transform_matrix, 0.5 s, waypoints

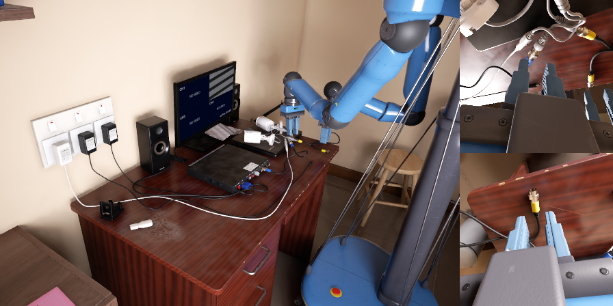R 327 -136 65, -2 0 -100, 6 100 0, 25. L 453 -57 94, -17 10 -98, -51 -86 0, 21. Base. Camera -55 1230 708, 48 -74 -48, -83 -56 3
right matrix: -0.998 0.058 -0.022 0.327 0.058 0.998 0.002 -0.136 0.022 0.000 -1.000 0.065; gripper: 0.025
left matrix: 0.845 -0.507 -0.171 0.453 -0.497 -0.862 0.100 -0.057 -0.198 0.000 -0.980 0.094; gripper: 0.021
base: 0.000 0.000 0.000

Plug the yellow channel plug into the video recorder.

right matrix: -0.994 0.100 -0.044 0.325 0.100 0.995 -0.001 -0.138 0.044 -0.005 -0.999 0.013
left matrix: 0.845 -0.507 -0.171 0.453 -0.497 -0.862 0.100 -0.057 -0.199 0.000 -0.980 0.094
